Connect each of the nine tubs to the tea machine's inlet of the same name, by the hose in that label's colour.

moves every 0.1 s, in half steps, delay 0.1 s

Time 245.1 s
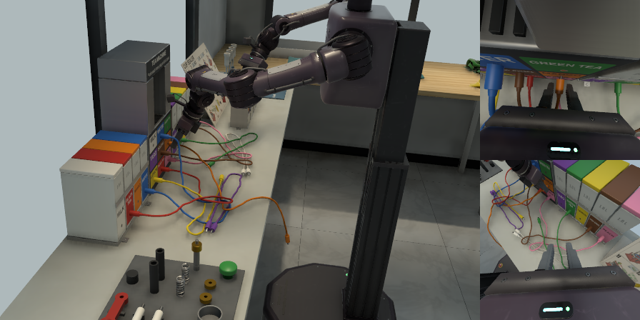C526 R507650726450574456434500575024e614573768 L452685658456589508516500599024e510606583

L499498497502500508500
L498500499503500514500
L497500501503498518500
L498500499502498515500
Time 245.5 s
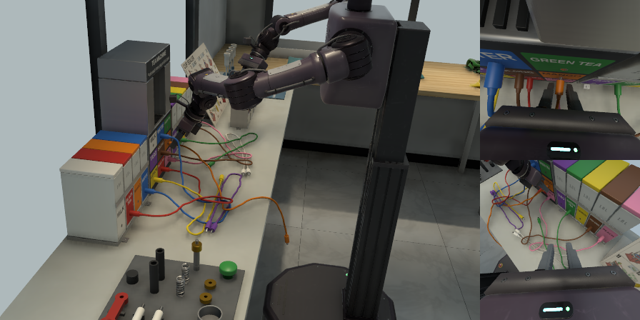C526 R507650726450574456434500575024e614573768 L451685658449586509516500599024e510606581

L500500500503500511500
L500500500501500506500
L501498498
hold
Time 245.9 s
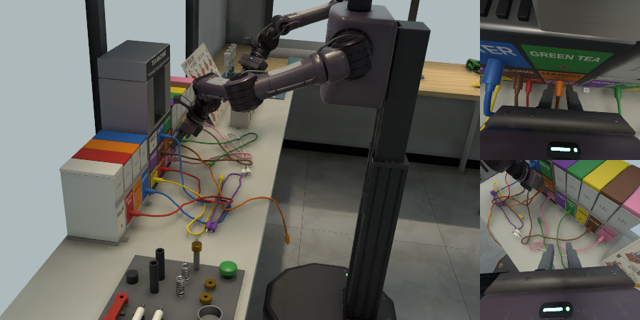C526 R507650726450574456434500575024e614573768 L451685658443582509516500599024e511607580

hold
L502498497500500500476
hold
hold
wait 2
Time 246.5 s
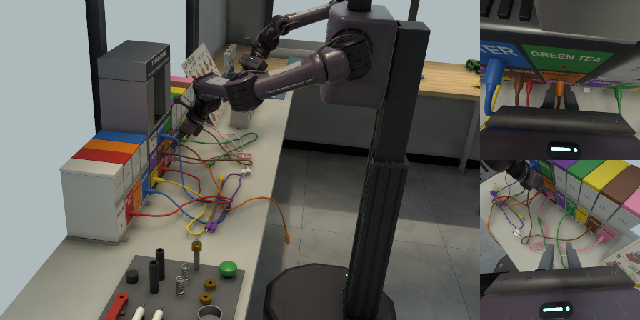C526 R507650726450574456434500575024e614573768 L451685658444582509516500599015e511607580

hold
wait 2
L490498501501500503500e497492512
L480498502
L470496503502500504500
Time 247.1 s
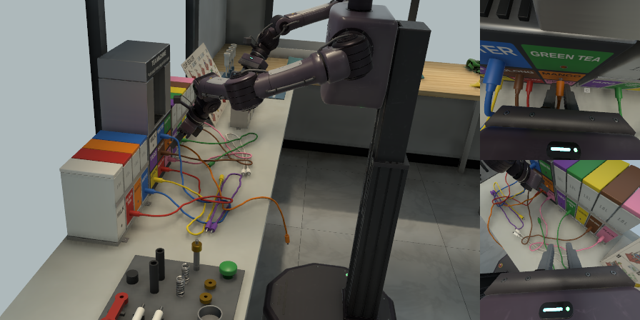C526 R507650726450574456434500575024e614573768 L451685658443582509516500599014e510606580

L465496504503498507500
L465496504501498506500
L467496503502496501500
L467496503503496499500
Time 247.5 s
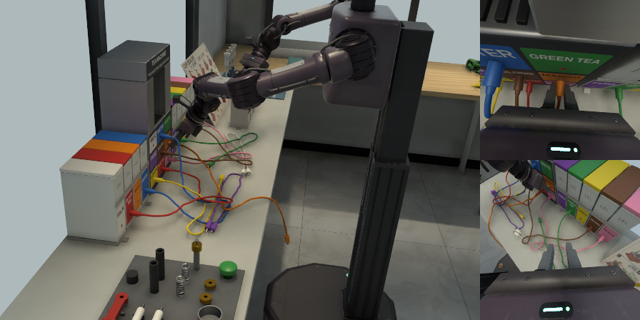C526 R508649726450574456434500575024e613574768 L450685658444582508516501599014e510606582

L469496504503498499500
L470496503503500502500
L470498503504504505500
L470498503504504509500
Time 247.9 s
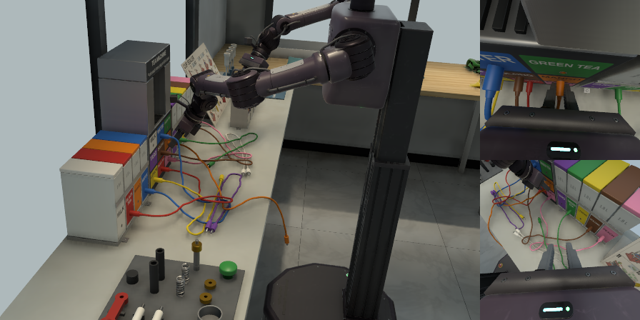C526 R508649726450574456434500575024e613574768 L450685658447584508516500599014e510606583

L470498503503502511500
L472498504504498512500
L472498504506496513500
L472498504504496512500
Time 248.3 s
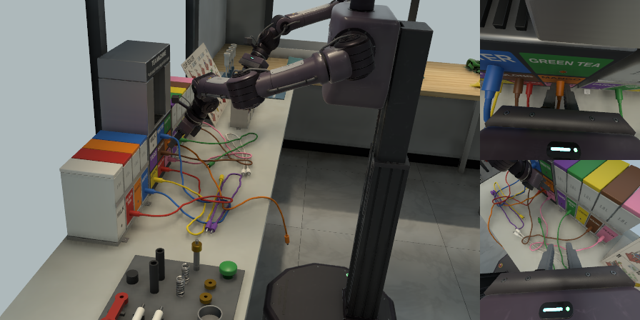C526 R508650726450574456434500575024e613574768 L449685658443582509517501599014e510606581

L472498504504496512500
L472498504503498507500
L472496504503500502500
hold
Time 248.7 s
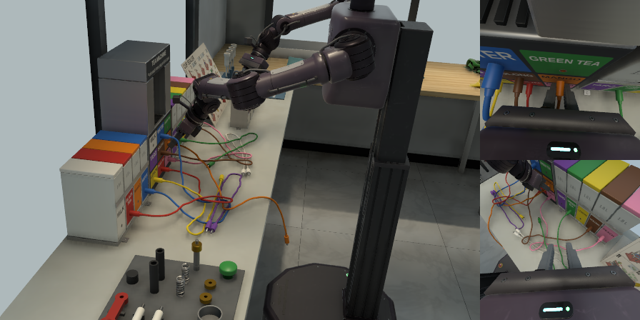C526 R508649726450574456434500575024e613574768 L449685658442581509516501599014e510607582

hold
L488498500503498502500
L502498497502498501500
L505498496
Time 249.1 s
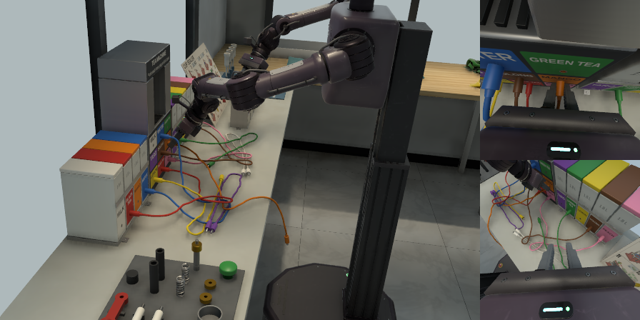C526 R507650726450574456434500575024e613574768 L449685658443582509516500599014e510607581

hold
hold
hold
L504498498502500501510
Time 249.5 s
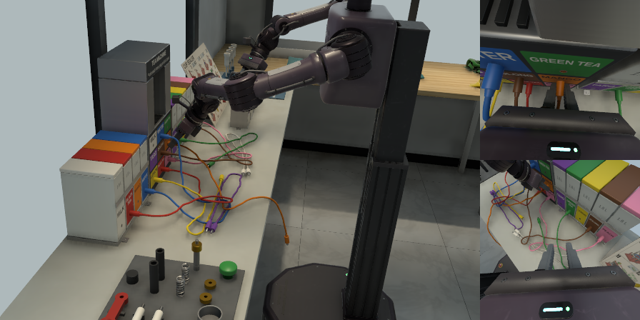C526 R507650726450574456434500575024e614573768 L449685658443581509516500599014e510607580

hold
L505498496500500500500
hold
L505498496
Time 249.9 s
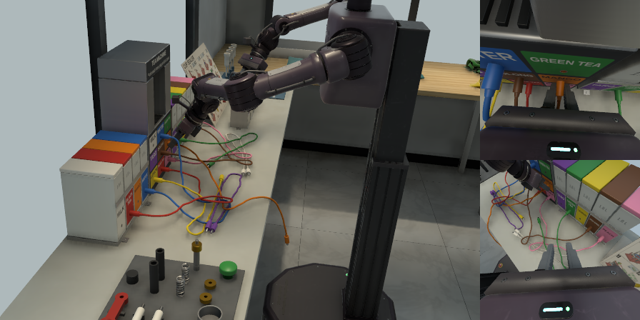C526 R507650726450574456434500575024e614573768 L450685658443582509516500599021e511607580

hold
hold
hold
hold
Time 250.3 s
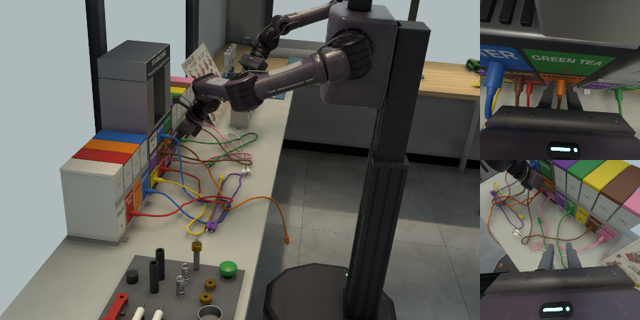C526 R507650726450574456434500575024e614573768 L450685658443581509516500599024e511607580

R497506482 L509484496e497490498
R490518463501498498500 L521468492e495484490
R480532441504496498500 L535444489
R473542422504494498500 L548428487
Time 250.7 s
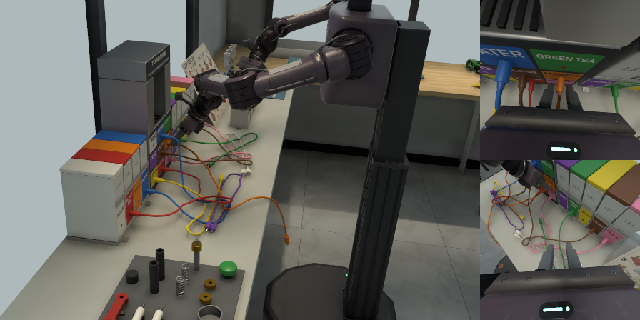C526 R505653721451575456433500574024e611575769 L453680657443581509516500599024e510605578

R468548410504494498500 L554418484500502500500
R468550410505496496500 L557418476500506500500e497480470
R468550410505496496500 L554426458499512502500e501476449
R468548410505494496500 L548438438501516503500e512478423
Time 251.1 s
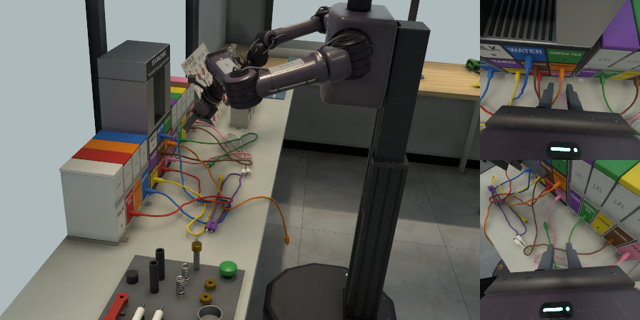C526 R498664702455578456430500572024e595590769 L464663653443581512520500598024e510602572

R470550408505494496500 L540456419501522503500e527478395
R468550410504494498500 L531472408501528503500
R470552411504494498500 L525484403501532503500
R471556414505492496500 L523488401502532504500
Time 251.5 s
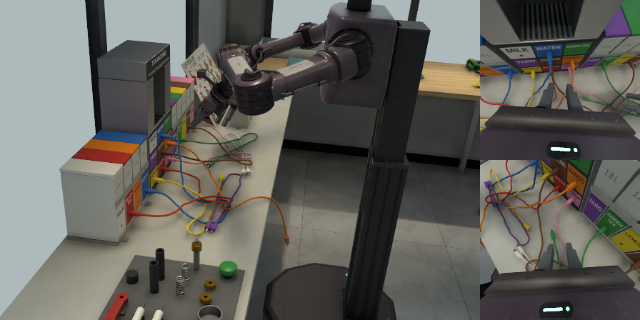C526 R491676682459580456427500568024e577605763 L472655636444580522537500593024e516597549

R476566429504488498500e432544446 L524488404502532504500
R482572445503484499500 L523488406502534504500
R493562470500482500500 L523490406502534504500
R501546491500486500500 L523490406502532504500
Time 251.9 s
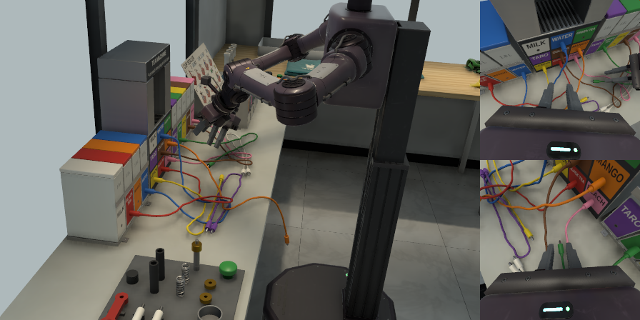C526 R485691667465582454420500560024e563616751 L477653615449578537559500581024e539592522

R503524502500492500500 L524490404502532504500
L524490404502532504500
L521490405503532502500
L521492412503530502500
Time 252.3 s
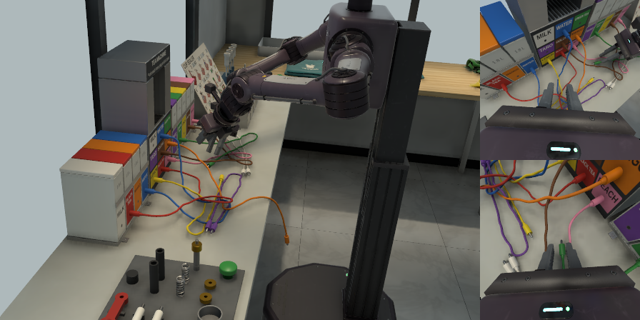C526 R486695667468582452417500556024e562618749 L482651594458575550577500564024e564582510

L517494435502522501500
L514494459502514501500
L506496483500508500500
hold
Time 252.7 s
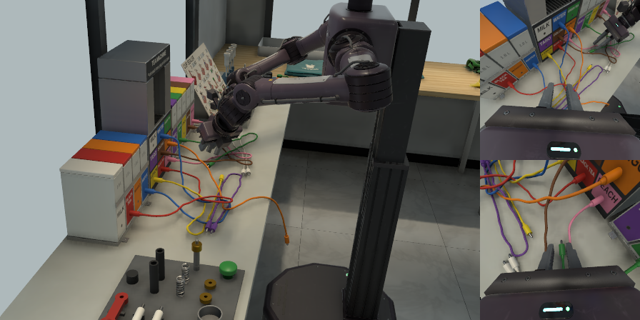C526 R486695667468582452417500556024e562618749 L485650580465574557585500552024e575577509

L503500502
hold
hold
hold
